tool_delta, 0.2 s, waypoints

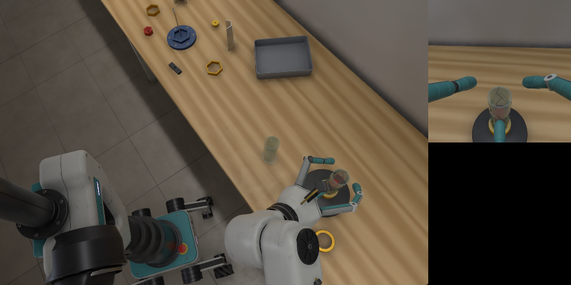R 205 662 176, 67 57 48, 28 41 -87, 68, tips 0 -40 200, 35 20 200, -35 20 200. Base. Camera 881, -10 92 38, 99 11 0

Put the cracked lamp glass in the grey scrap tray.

R486508518499498500499t500500500i500500500m500500500 B500500500
